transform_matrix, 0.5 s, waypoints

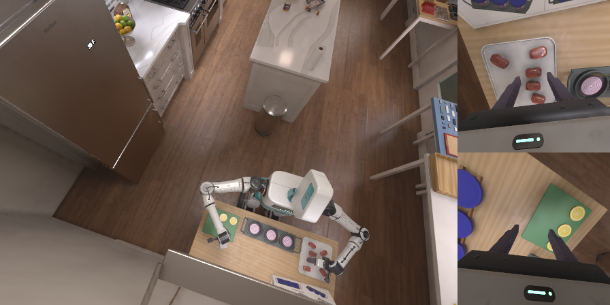R 410 -341 213, 0 0 -100, -94 -33 0, 80. L 379 360 156, 0 0 -100, 1 -100 0, 72. Base. Camera 397 -417 1704, -38 -4 -92, -28 96 8
right matrix: 0.334 -0.943 0.001 0.410 -0.943 -0.334 0.002 -0.341 -0.002 -0.002 -1.000 0.213; gripper: 0.080
left matrix: 1.000 0.007 0.001 0.379 0.007 -1.000 -0.002 0.360 0.001 0.002 -1.000 0.156; gripper: 0.072
base: 0.000 0.000 0.000

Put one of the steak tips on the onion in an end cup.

right matrix: 0.334 -0.943 0.005 0.410 -0.943 -0.334 -0.003 -0.340 0.005 -0.004 -1.000 0.213
left matrix: 1.000 0.024 -0.001 0.372 0.024 -1.000 -0.003 0.360 -0.001 0.003 -1.000 0.097
